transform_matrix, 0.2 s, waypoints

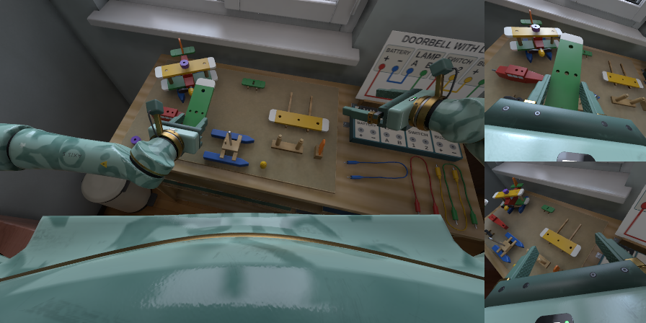R 454 -322 1020, 71 41 -57, 50 -87 0, 110. L 427 134 979, 85 -21 -49, -23 -97 0, 55. Base. Camera 104 0 1419, 41 0 -91, 0 -100 0
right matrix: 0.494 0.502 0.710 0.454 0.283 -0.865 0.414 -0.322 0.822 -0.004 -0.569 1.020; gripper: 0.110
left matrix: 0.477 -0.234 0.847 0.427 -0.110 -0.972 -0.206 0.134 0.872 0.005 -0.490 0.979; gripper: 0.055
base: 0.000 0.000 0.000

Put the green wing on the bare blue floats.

left matrix: 0.608 -0.234 0.759 0.395 -0.155 -0.972 -0.176 0.128 0.779 -0.010 -0.627 0.961; gripper: 0.045
base: 0.000 0.000 0.001
